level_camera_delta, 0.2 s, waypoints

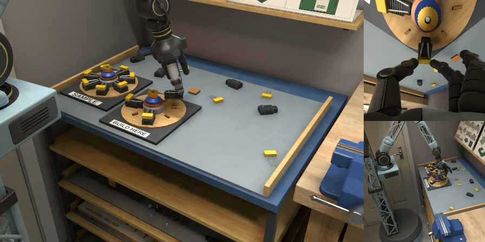R -12 596 1159, 27 96 2, -7 0 100, 28, tips 0 -27 175, 30 94 176, 0 24 178, -30 94 176. Camera 718, 0 54 84, 100 0 0

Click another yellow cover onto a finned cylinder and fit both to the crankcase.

R500510500500499500485t500514495i500501500m500479492r500500500
